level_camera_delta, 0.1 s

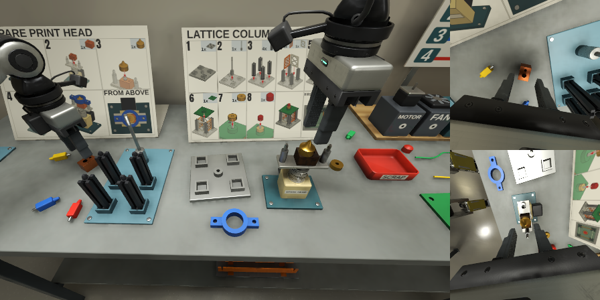R 152 198 262, 0 100 0, -7 0 100, 36. L -349 322 343, 0 100 0, 87 0 -50, 44. Base. Head 7 43. Camera 385, 0 69 73, 100 0 0

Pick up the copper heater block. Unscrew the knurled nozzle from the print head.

R500500500 L500500500501500500500 B500500500
